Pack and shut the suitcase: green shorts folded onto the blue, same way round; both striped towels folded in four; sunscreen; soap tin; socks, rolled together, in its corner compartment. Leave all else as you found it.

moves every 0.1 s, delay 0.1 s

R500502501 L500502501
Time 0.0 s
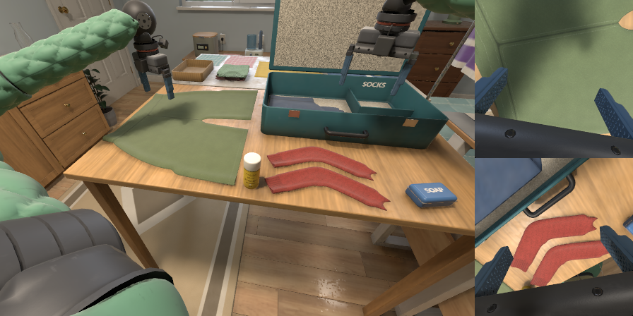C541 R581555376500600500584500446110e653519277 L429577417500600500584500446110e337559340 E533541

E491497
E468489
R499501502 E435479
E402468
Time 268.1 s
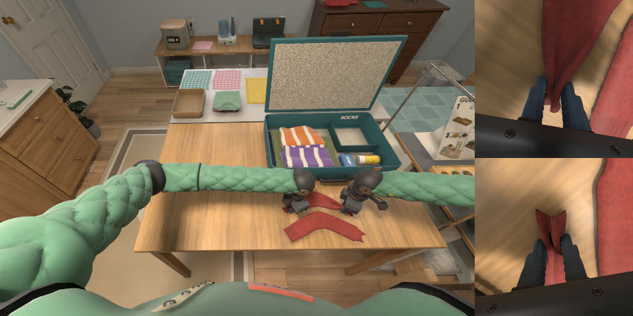C552 R604705335500600500457500410020e678576271 L548706335500600500542500409020e419640332 E500552

hold
hold
R499500500500500499495 L499501500500500500495
hold
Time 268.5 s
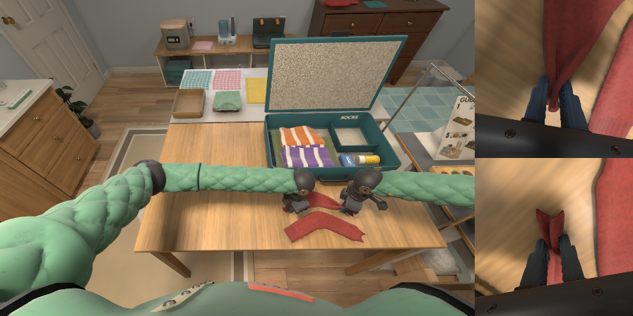C552 R604705335500600500457500410011e678576271 L548706335500600500542500409011e419640332 E500552

R498501500500499500497 L499501500500500500497
hold
R499501499500500500500
R499500499500500500497 L499501500500500500497
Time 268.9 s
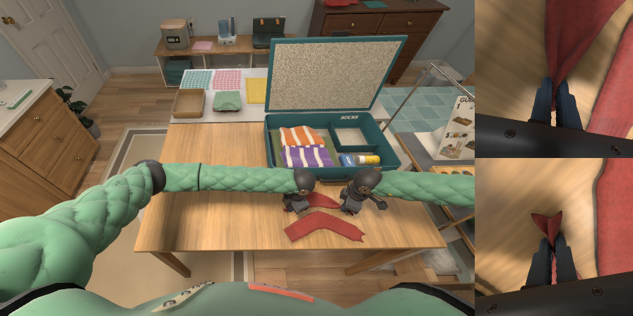C552 R604705335501600500457500410007e678576271 L549706336499600500542501409007e419640333 E500552

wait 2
R498501500
hold
R499501500500500500505 L498501500500500500505
hold
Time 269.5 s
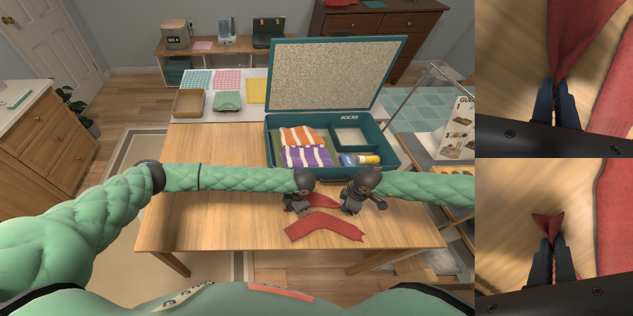C552 R604705335500600500457500410005e678576271 L549706336499600500542501409005e419640333 E500552

L499501500
hold
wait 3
R498496499 L499496499
R498491499 L499492499
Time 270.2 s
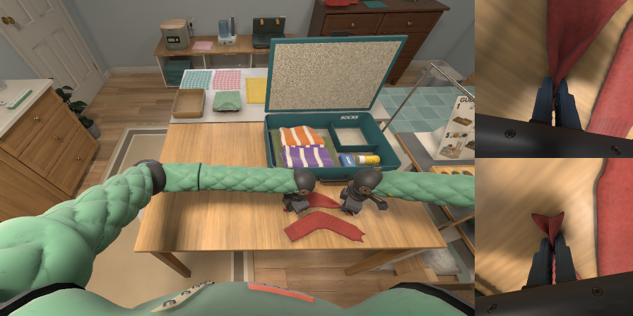C552 R604705335500600500457500410006e678576271 L548705336499600500542501409006e419640333 E500552

R498488498 L499489498
R498488496 L499488497e517495505
R499488495 L499488496e517495505
R499490494 L498490494e517497504
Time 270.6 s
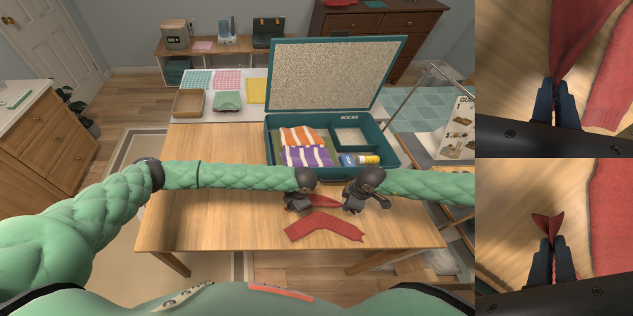C552 R604700334500600500457500410006e679574269 L548700335499600500542501409006e419639334 E500552

R498492491 L499492491
R498492488 L499493489
R499493485 L499494485
R498495482 L499495482
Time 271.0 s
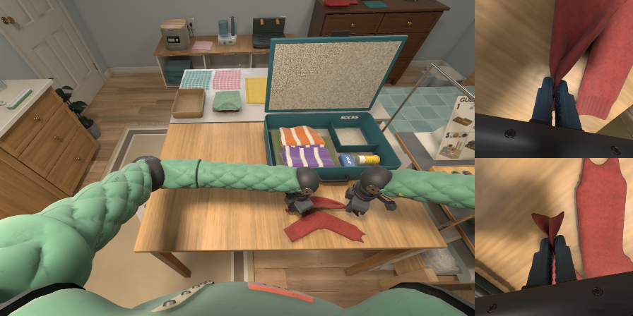C552 R604696330500600500457500410006e681571265 L548696331499600500542501409006e419638334 E500552

R499497481 L499497481
R499499481 L500499481
R498502482 L500502482
R498505482 L499504483
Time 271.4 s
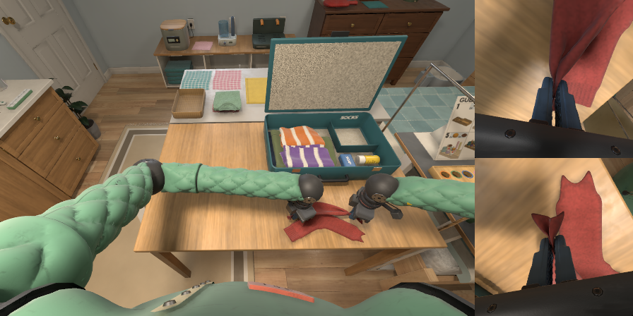C552 R605694322500600500457500410006e683569259 L549695322499600501542501409006e420640333 E500552

R499507484 L499507484
R499509485 L499510485
R499510488 L499511488
R499510490 L499510491
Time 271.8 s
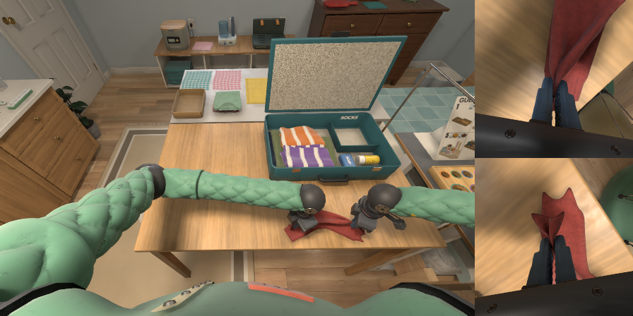C552 R605697315500600500457500410006e684569256 L549697316499600501542501409006e421643331 E500552

R499510493 L499511493
R498511495 L499512495
R498512496 L499512496
R499510497 L499510497
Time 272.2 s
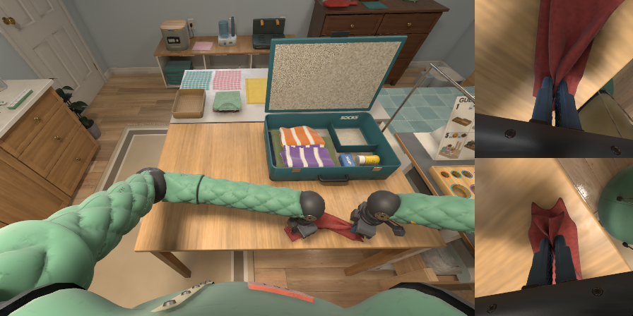C552 R605701312500600500457500410006e684570256 L549702312499600501542501409006e421645329 E500552

R499506499 L499506498
hold
L499501501
R498501500
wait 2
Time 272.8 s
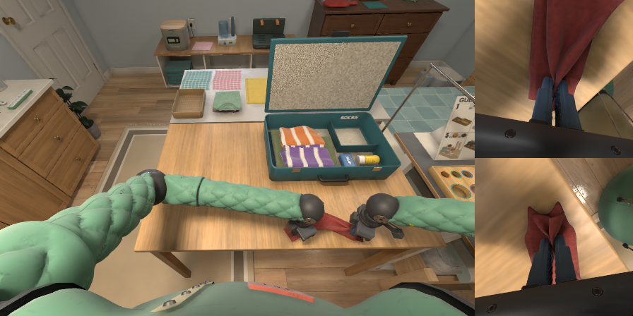C552 R605703311500600500457500410006e683571256 L549704311499600500542501409006e421646328 E500552

R498502501
R498502502 L499502502
R499502502
hold
L499501501
